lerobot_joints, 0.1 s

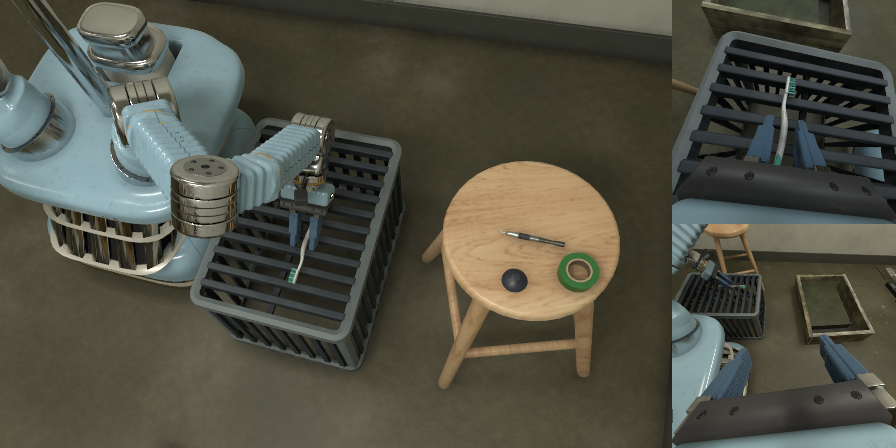R joints -23 8 -9 111 35 56 75, 438 -18 641, 6 76 -65, 98 9 19, 94. L joints 36 50 -80 137 93 93 3, 153 504 320, 65 0 -76, 0 -100 0, 30. Torso joints 109. Camera 568 849 1441, -37 -23 -90, -28 95 -13
{"right_j1.pos": -23.4, "right_j2.pos": 7.5, "right_j3.pos": -9.5, "right_j4.pos": 110.7, "right_j5.pos": 35.4, "right_j6.pos": 56.1, "right_j7.pos": 74.7, "right_grip.pos": 100, "left_j1.pos": 36.4, "left_j2.pos": 50.3, "left_j3.pos": -79.6, "left_j4.pos": 136.9, "left_j5.pos": 92.7, "left_j6.pos": 92.6, "left_j7.pos": 2.8, "left_grip.pos": 31, "t1.pos": 109.4}

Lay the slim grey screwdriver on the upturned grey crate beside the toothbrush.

{"right_j1.pos": -23.4, "right_j2.pos": 7.5, "right_j3.pos": -9.5, "right_j4.pos": 110.7, "right_j5.pos": 35.4, "right_j6.pos": 56.1, "right_j7.pos": 74.7, "right_grip.pos": 100, "left_j1.pos": 34.3, "left_j2.pos": 48.3, "left_j3.pos": -82.4, "left_j4.pos": 137.3, "left_j5.pos": 90.7, "left_j6.pos": 92.3, "left_j7.pos": 4.5, "left_grip.pos": 31, "t1.pos": 109.5}
